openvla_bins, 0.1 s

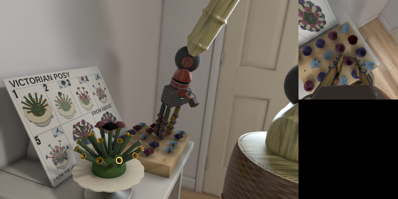R 57 114 871, -23 87 44, 77 -11 63, 35. Base. Camera 390, 7 -97 -25

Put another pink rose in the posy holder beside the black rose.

128 125 127 128 128 128 58 128 128 128
